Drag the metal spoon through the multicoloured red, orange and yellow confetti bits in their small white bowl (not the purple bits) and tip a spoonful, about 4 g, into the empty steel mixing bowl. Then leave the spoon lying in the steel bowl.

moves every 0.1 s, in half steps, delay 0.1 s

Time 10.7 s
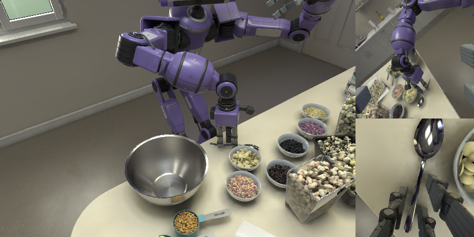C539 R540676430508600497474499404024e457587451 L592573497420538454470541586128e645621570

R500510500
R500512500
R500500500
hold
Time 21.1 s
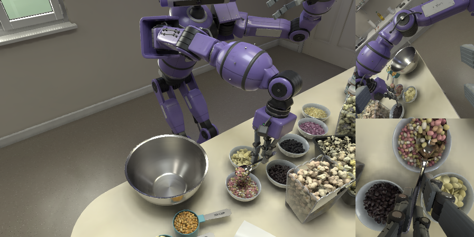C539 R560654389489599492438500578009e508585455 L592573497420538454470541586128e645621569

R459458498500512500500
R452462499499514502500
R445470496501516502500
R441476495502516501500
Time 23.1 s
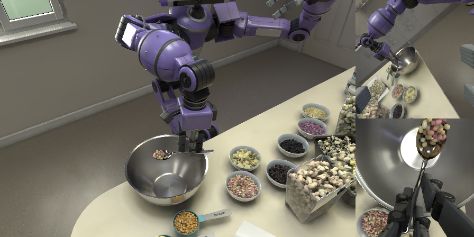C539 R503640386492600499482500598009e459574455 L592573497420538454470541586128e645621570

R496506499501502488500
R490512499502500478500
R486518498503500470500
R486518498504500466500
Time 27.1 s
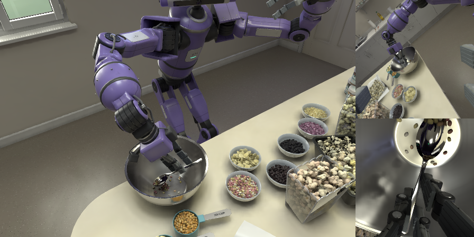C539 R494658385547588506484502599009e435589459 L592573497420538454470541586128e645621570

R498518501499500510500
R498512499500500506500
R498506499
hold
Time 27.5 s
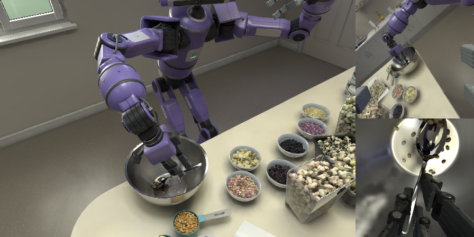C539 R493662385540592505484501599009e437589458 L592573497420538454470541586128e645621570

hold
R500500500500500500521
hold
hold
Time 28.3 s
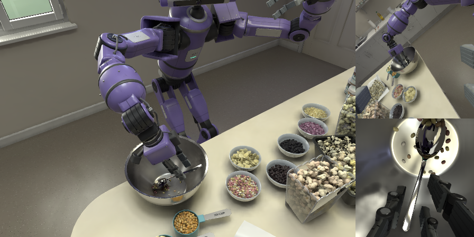C539 R493662385540592505484501599030e437589458 L592573497420538454470541586128e645621570

R498494499
R496486501
R492472500498500499500
R490458499498500501503
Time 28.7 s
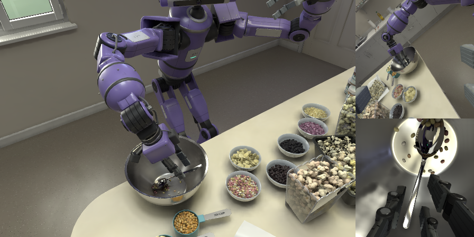C539 R492660385540592505484501599030e437589458 L592573497420538454470541586128e645621570

R488450499493502504500
R488448497486502506509e477474520
R490450497481504509500
R492454498475504514507
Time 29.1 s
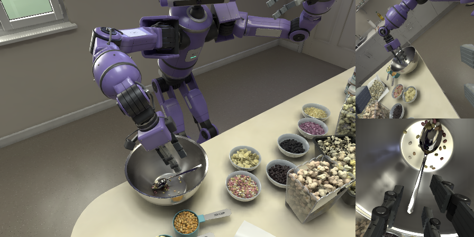C539 R490651384537593499485507599037e433585461 L592573497420538454470541586128e645621570

R492456498471506514500
R494456498469506514511
R494456500471506514500
R494454505471506514524
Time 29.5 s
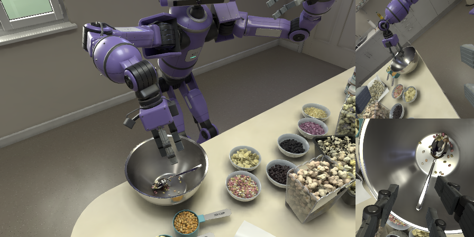C539 R488639384525593474487530595055e425582468 L592573497420538454470541586128e645621570

R492454514469504514500
R489452524469506514539
R487450530471506514500
R488452534471506512537
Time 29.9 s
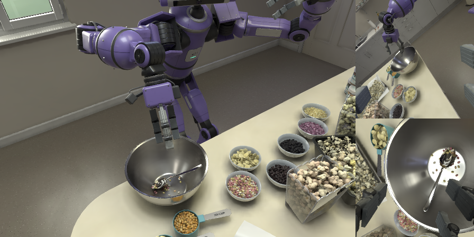C539 R486629387514586451487550585092e417584474 L592573497420538454470541586128e645621570

R489456532474506511500
R490462528478504512517
R492474521485502510500
R496484513490502505500
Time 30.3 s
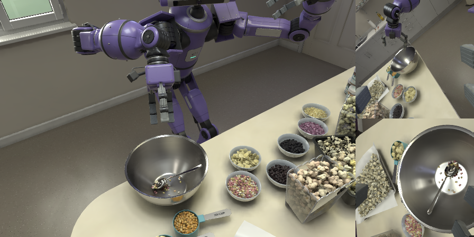C539 R484619394505576435485565575128e411587479 L592573497420538454470541586128e645621570

R498492506
hold
hold
hold
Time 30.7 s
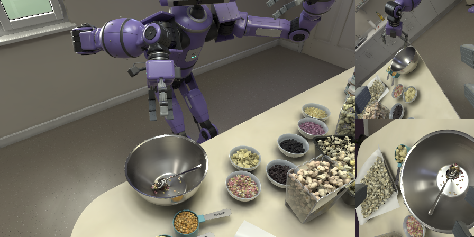C539 R483618396503574433484567573128e410588479 L592573497420538454470541586128e645621570

hold
hold
hold
hold
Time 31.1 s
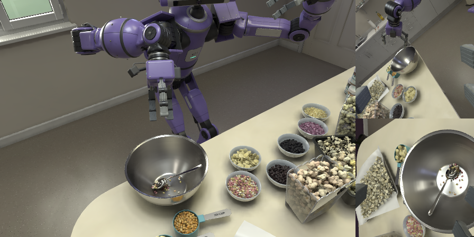C539 R483618395503574433484567573128e410588479 L592573497420538454470541586128e645621570

hold
hold
hold
hold
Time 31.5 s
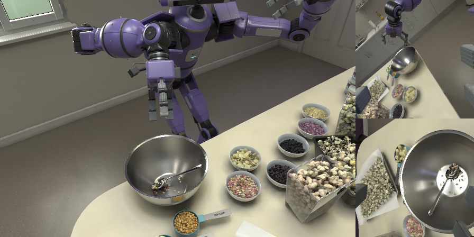C539 R483618395503574433484567573128e410588479 L592573497420538454470541586128e645621570

done
